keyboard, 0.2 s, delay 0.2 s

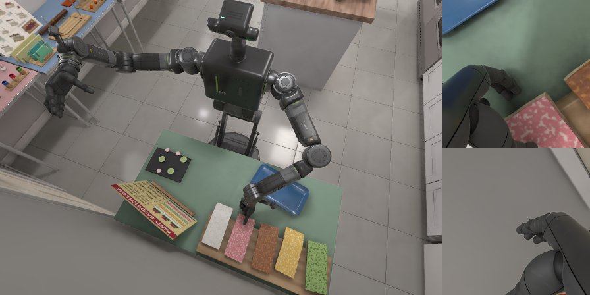R -475 520 407, 67 18 -72, -73 -5 -68, 96, tips 15 -12 123, 21 106 124, 4 106 125, -13 107 122, -28 104 102. L 101 1100 122, -29 67 -68, -27 -74 -62, 67, tips 15 -5 124, 24 -88 126, 7 -88 125, -10 -40 66, -22 -39 60. Base. Camera 1993, -2 91 42, 100 2 0

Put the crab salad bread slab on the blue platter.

L> a2 s8 x9 thumb 0 -5 0 index 0 4 0 middle 0 5 0
